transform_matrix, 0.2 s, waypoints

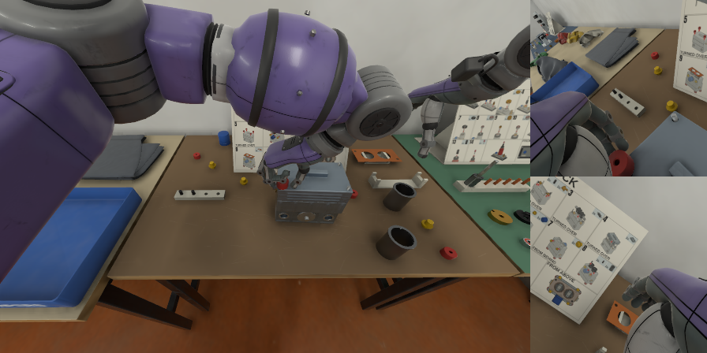R 536 -319 1043, 0 0 -100, 100 0 0, 96, tips 15 -20 119, 21 113 120, 4 114 121, -12 115 117. L 457 -42 975, 4 -2 -100, -28 -96 1, 30, tips 15 -24 124, 24 -69 125, 6 -70 125, -10 -40 65. Base. Head 0 45. Camera 183 0 1263, 71 0 -71, 0 -100 0
right matrix: 0.003 1.000 -0.005 0.536 1.000 -0.003 -0.002 -0.319 -0.002 -0.005 -1.000 1.043; gripper: 0.096; thumb: 0.015 -0.020 0.119; index: 0.021 0.113 0.120; middle: 0.004 0.114 0.121; ring: -0.012 0.115 0.117
left matrix: 0.958 -0.283 0.035 0.457 -0.283 -0.959 -0.019 -0.042 0.039 0.008 -0.999 0.975; gripper: 0.030; thumb: 0.015 -0.024 0.124; index: 0.024 -0.069 0.125; middle: 0.006 -0.070 0.125; ring: -0.010 -0.040 0.065
base: 0.000 0.000 0.000
head: 0.000 0.785

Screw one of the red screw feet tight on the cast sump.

right matrix: 0.003 1.000 -0.004 0.536 1.000 -0.003 -0.001 -0.319 -0.001 -0.004 -1.000 1.043; thumb: 0.015 -0.019 0.119; index: 0.021 0.113 0.119; middle: 0.004 0.113 0.121
left matrix: 0.999 -0.029 0.031 0.454 -0.029 -1.000 -0.001 -0.041 0.031 0.000 -1.000 0.973; thumb: 0.015 -0.024 0.125; middle: 0.006 -0.069 0.125
head: 0.000 0.783
